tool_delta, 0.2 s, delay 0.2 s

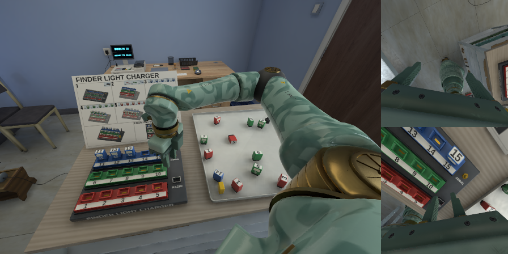R -68 380 306, -1 100 0, 44 1 90, 30. L -474 238 -136, 0 100 0, 44 0 90, 110. Base. Head -44 39. Camera 470, 0 62 78, 100 0 0

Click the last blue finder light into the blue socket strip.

R466507510500499507500 L500500500500500500500 B500500500
